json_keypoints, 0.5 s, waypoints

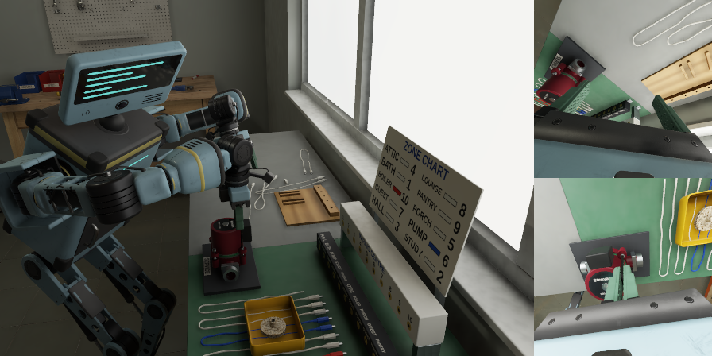R 550 -64 161, 0 0 -100, 56 -83 0, 4. L 446 192 199, 32 -15 -94, 42 91 0, 110. Base. Camera 997 -986 737, -33 85 -40, 94 35 -4
{"right": {"points": [550.5, -63.5, 280.9, 543.3, -53.8, 160.9, 557.0, -74.0, 160.9]}, "left": {"points": [407.9, 209.5, 311.6, 473.4, 250.4, 199.1, 418.3, 132.8, 199.2]}, "base": [0.0, 0.0, 0.000]}

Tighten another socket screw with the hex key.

{"right": {"points": [550.0, -61.8, 280.9, 549.2, -51.7, 160.9, 549.8, -72.0, 160.9]}, "left": {"points": [408.0, 209.4, 311.6, 473.5, 250.4, 199.1, 418.4, 132.7, 199.2]}, "base": [0.0, -0.1, 0.000]}
